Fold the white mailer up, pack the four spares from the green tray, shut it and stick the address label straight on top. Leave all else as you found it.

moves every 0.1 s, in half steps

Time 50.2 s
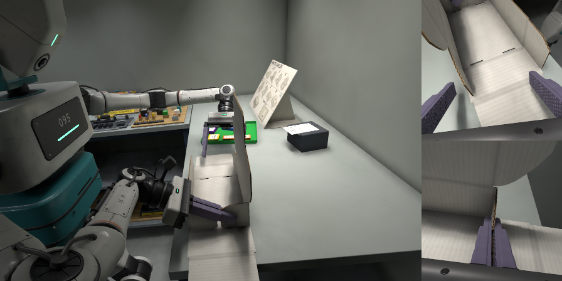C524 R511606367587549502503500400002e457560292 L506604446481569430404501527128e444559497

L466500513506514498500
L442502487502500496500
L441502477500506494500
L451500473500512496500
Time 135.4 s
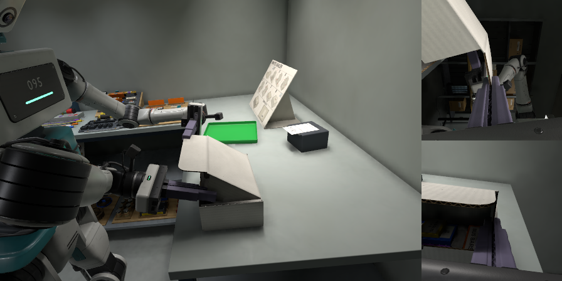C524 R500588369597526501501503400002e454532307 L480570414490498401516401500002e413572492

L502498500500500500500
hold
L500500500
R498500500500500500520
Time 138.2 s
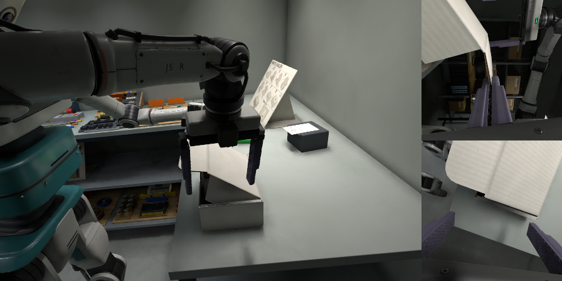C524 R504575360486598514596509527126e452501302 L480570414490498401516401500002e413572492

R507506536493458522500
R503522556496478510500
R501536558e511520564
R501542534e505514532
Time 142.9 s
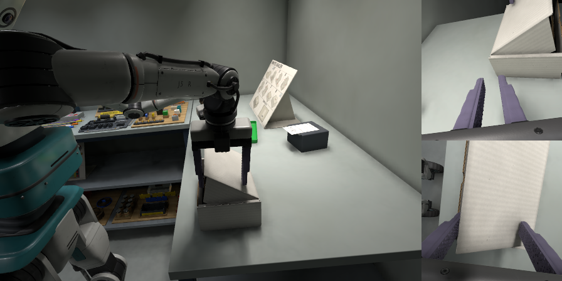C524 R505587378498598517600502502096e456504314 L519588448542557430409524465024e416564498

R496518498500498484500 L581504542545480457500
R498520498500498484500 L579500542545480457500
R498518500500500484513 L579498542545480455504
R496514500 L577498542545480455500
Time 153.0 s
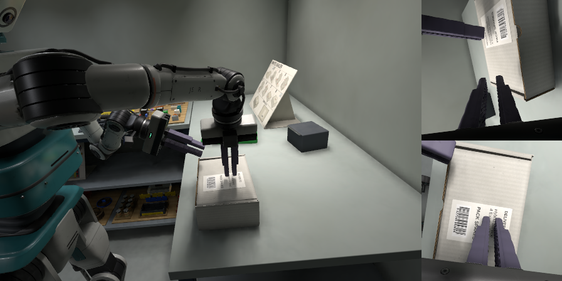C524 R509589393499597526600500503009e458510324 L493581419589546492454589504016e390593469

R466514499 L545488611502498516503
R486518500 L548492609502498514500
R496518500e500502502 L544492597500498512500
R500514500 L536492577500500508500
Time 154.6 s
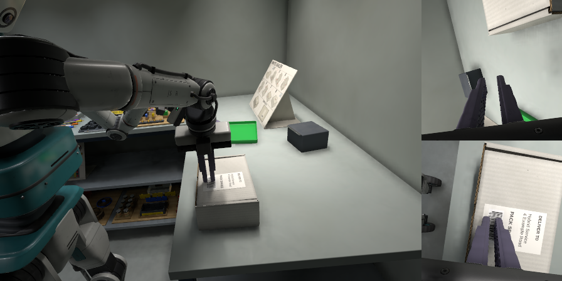C524 R495592392499597526600500503009e456506315 L506578449582557494443582504019e399582487

R502506500e500502502
Re500502500
hold
hold
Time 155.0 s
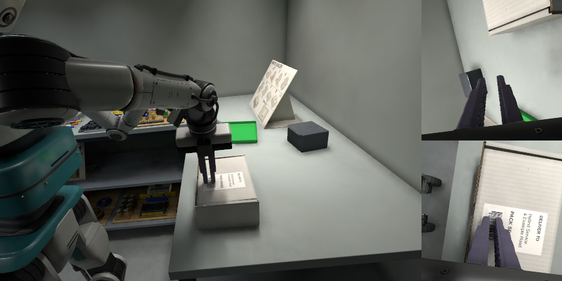C524 R496593392499597526600500503009e456506315 L506578449582557494443582504019e399582487

hold
R500474494500500498500
R502448482500500496503
R509444446500500492500
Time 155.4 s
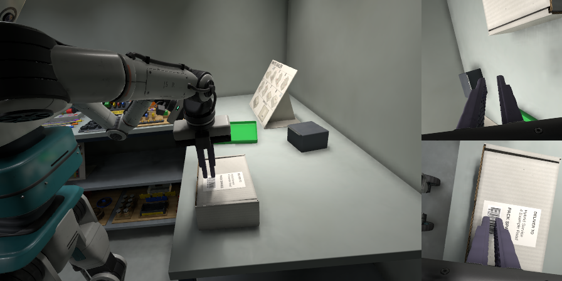C524 R496586389501597526600498503009e455503313 L506578449582557494443582504019e399582487

R516456410500500486506e470464419
R520460392502500482500e458464405
R519462388500500482509
R519464388500500482500
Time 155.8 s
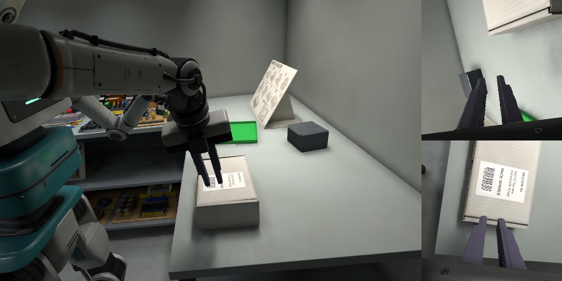C524 R500577366515595527599484503018e446496293 L506578449582557494443582504019e399582487

R518464392500500484500
R516470410498500486500e453496437
R512478434498500490500e463494457
R507488466
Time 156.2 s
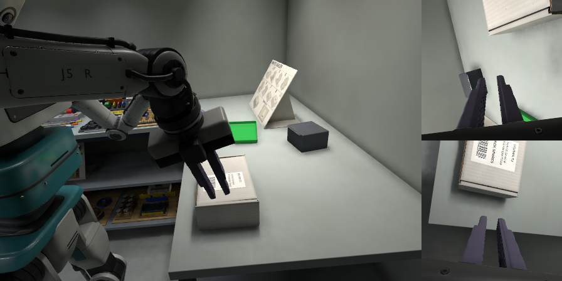C524 R503571348524593527597474503018e436496278 L506578449582557494443582504019e399582487

R502498490500500498503
hold
hold
hold
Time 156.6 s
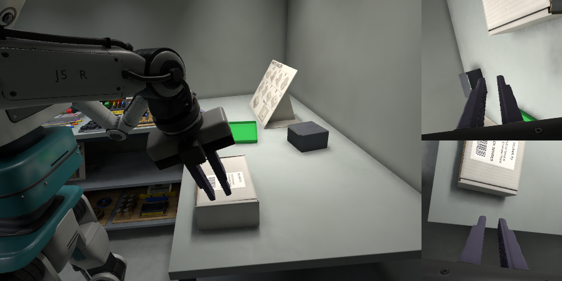C524 R504571348525593527596474503021e435496277 L506578449582558494443582504019e399582487

hold
R500500500
hold
hold
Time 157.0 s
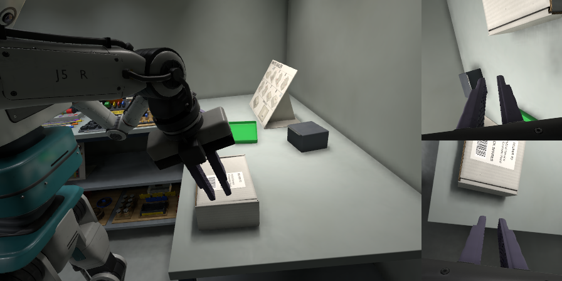C524 R504571348524593527596474503021e435496277 L506578449582557494443582504019e399582487

hold
hold
hold
hold
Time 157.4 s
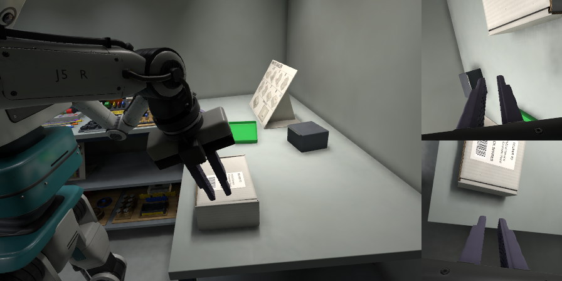C524 R504571348524593527596474503021e435496277 L506578449582557494443582504019e399582487

done
